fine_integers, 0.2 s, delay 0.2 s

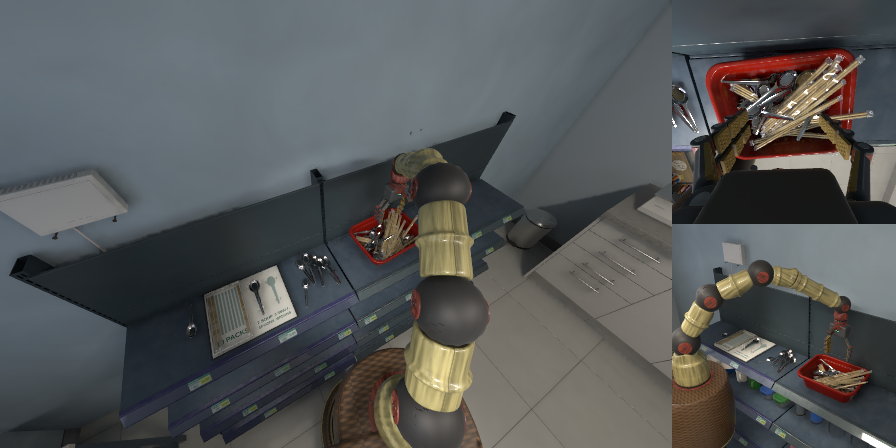R 716 -216 195, -1 2 -100, 28 -96 -2, 110. Base. Camera 59 173 957, 65 -13 -75, -20 -98 0
71562,-21559,19510,-30908,-4378,111,10951,0,0,0

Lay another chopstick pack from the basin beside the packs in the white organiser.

72848,-27090,19257,-31070,-4383,75,10953,-3,-18,-1
